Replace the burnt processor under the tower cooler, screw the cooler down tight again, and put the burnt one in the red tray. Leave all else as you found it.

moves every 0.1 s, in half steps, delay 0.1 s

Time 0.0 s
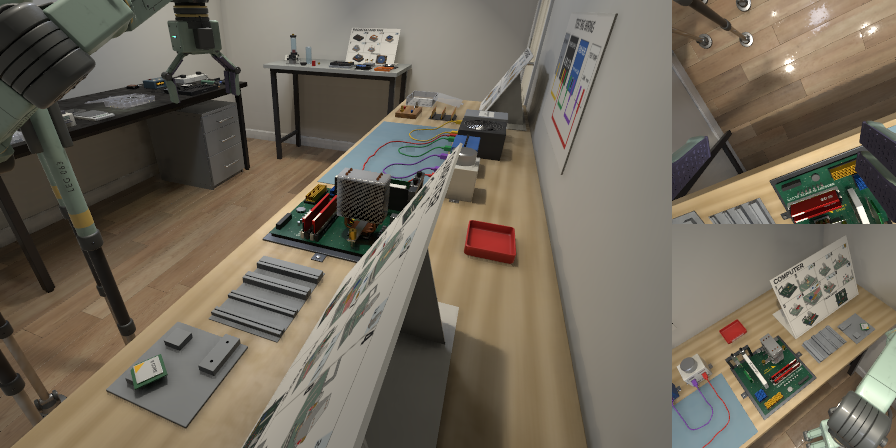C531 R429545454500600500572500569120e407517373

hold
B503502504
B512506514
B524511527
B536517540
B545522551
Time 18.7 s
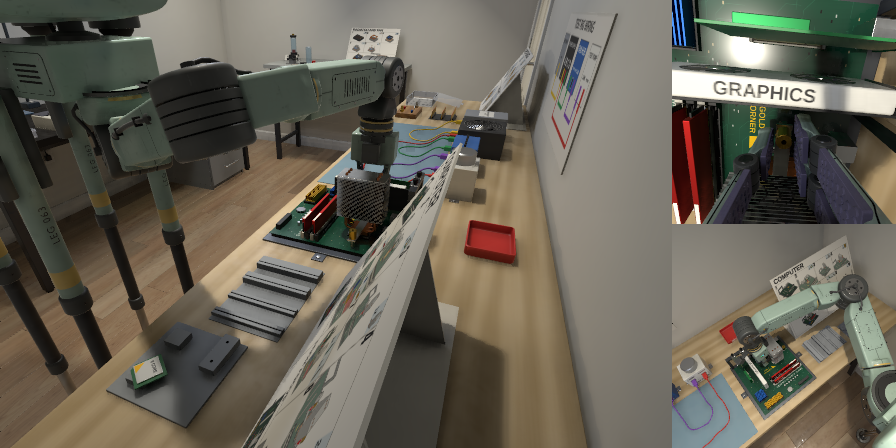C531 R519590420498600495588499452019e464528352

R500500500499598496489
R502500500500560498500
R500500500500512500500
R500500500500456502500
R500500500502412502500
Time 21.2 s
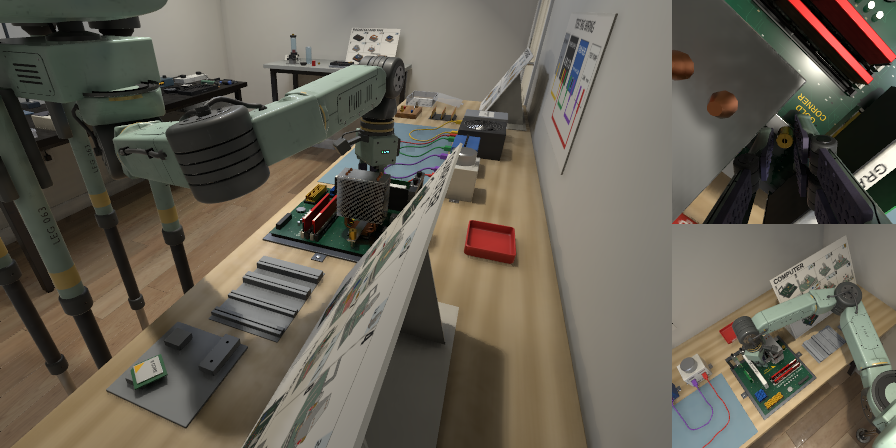C531 R519591420498600495484504599019e467538351

R500498500499606494500
R500500500499606494500
R500500500499610496500
R498500500499608496500
R498500500499608496500
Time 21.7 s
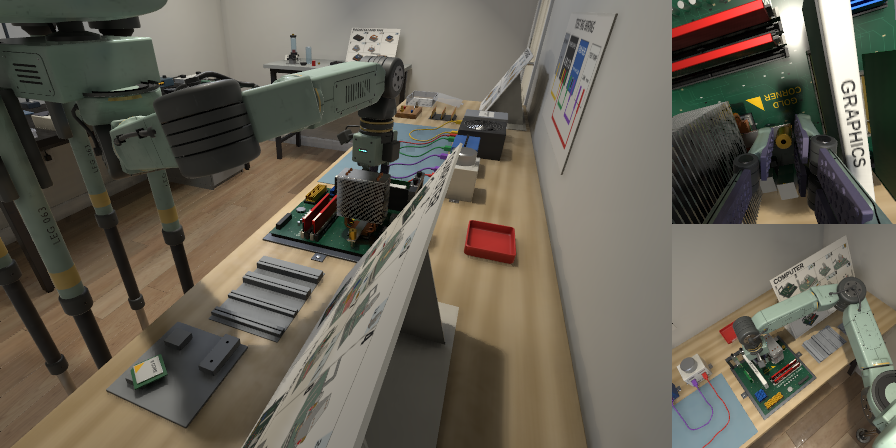C531 R519591420498600495581504559019e464531351

R500500500499608496500e495482503
R500500500499610496500e500496502
R500500502499606494500
R500500502497608493500e502504500
R500498500497606495500
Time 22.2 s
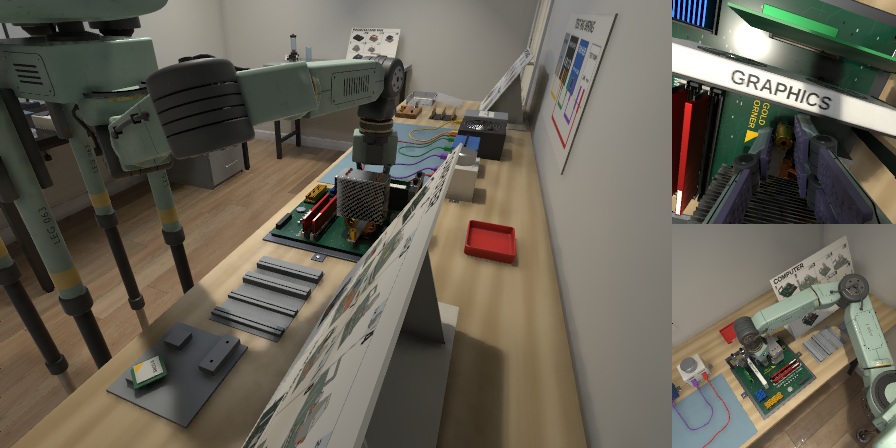C531 R518590420499600495596500471019e464528352

R502500500499606496500e500496502
R502500500499600494489e503512496
R500500500501562496500
R500500500
hold
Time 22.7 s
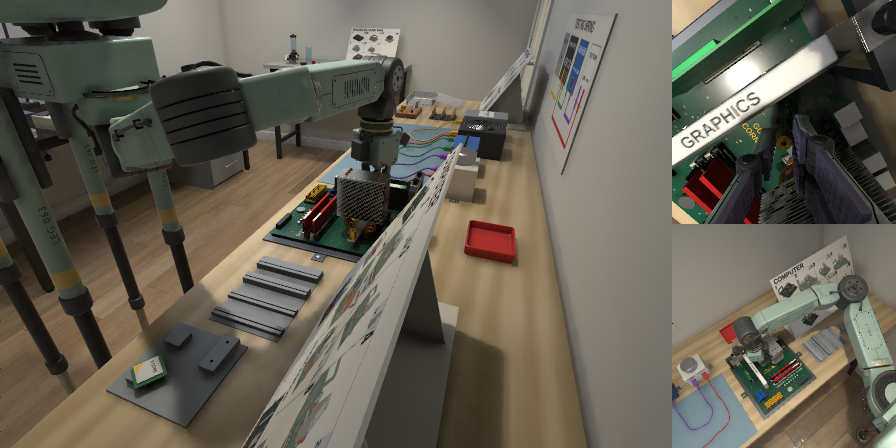C531 R519590421499600496557497418013e464529352

hold
hold
hold
hold
R502500500500454502500
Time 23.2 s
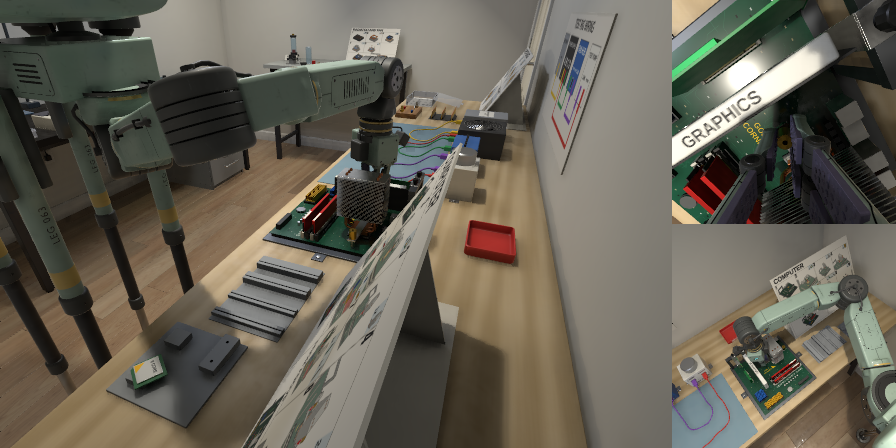C531 R518591421498600496557498418011e464529352

R502500500499410504500
R502500500501392504500
R502500500501390504500
R502500500501392506500
R502500500501388506500
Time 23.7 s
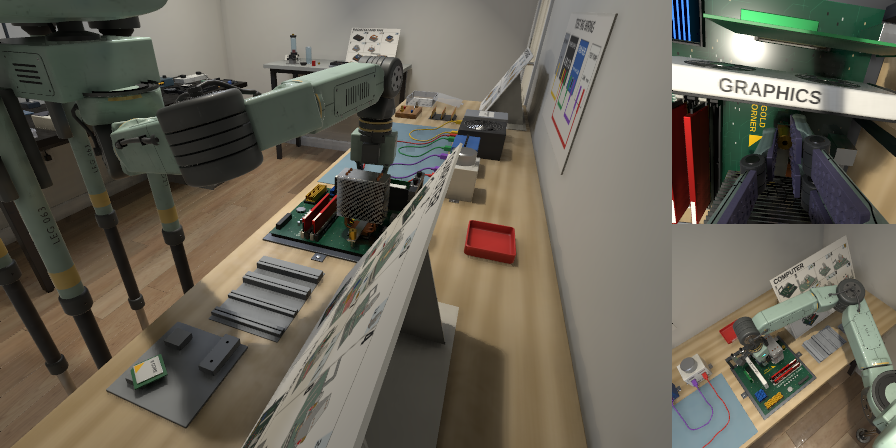C531 R518590420498600495600502497010e466536351

R502500498503392505500
R502500498503392505500
R502500500501390506500e502498502
R502500500501390506500
R502500500501390506500
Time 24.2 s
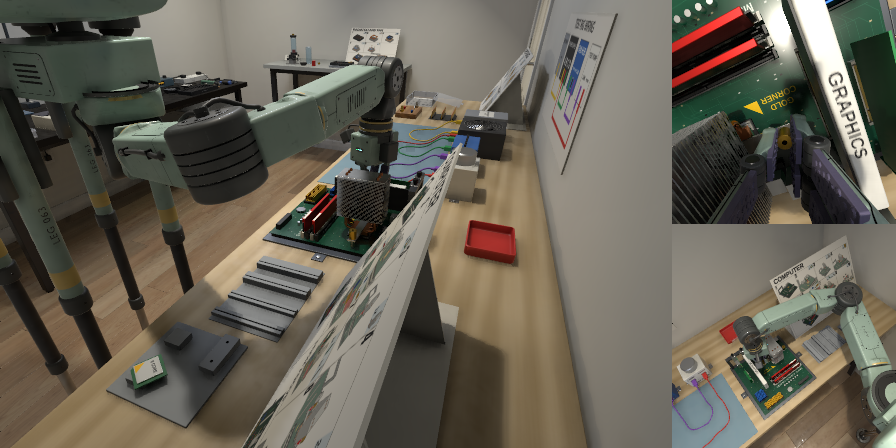C531 R518590420498600496556505583010e467540350

R502500500501390504500e502498502
R502500500501392504500e498486502
R502500500501394504500
R502500500501392506500
R502500500501400506508
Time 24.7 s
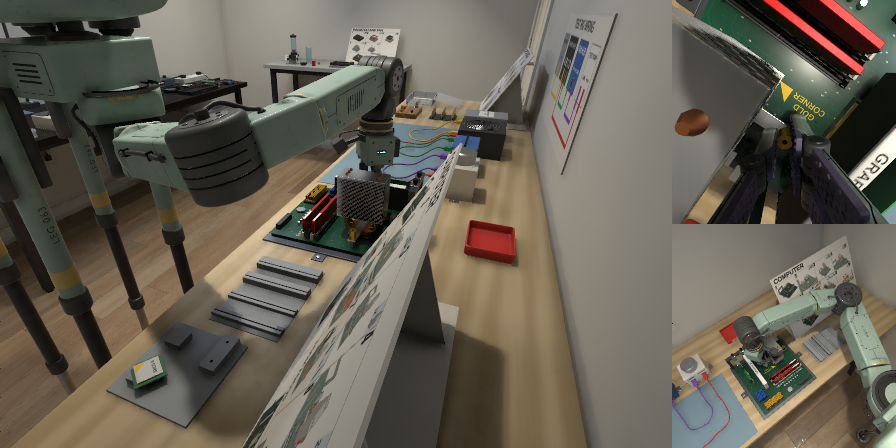C531 R519590420498600496458503591010e467542350

R502500500500440502500
R500500500500488500500
R500500500498544498500
R500500500499586496500
R498500500499604496500
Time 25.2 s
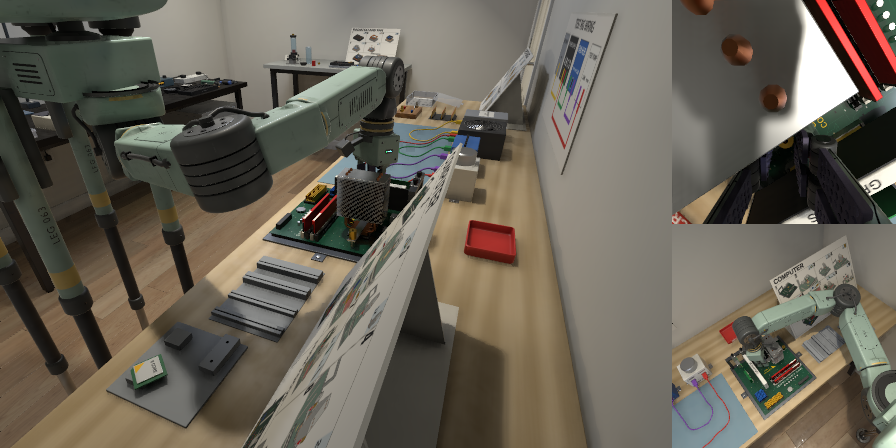C531 R519590420499600495463504593019e467541351

R498500500499610496500
R500500500499608496500
R500500500499608494500
R498500500499606496500e490466503
R500500500499606496500
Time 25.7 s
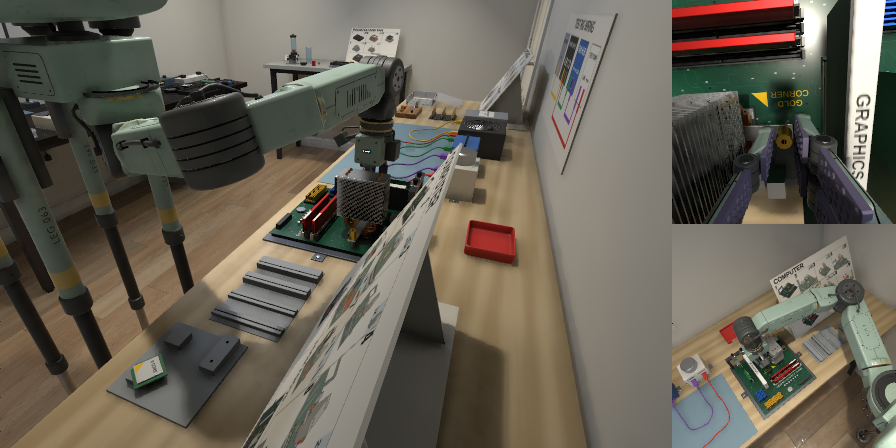C531 R519591420498600495560505580019e465534351

R500500500499606496500
R500500500499608494500
R500498502499608494500e496488501
R500498502499608496500e500502500
R500500500499608496500
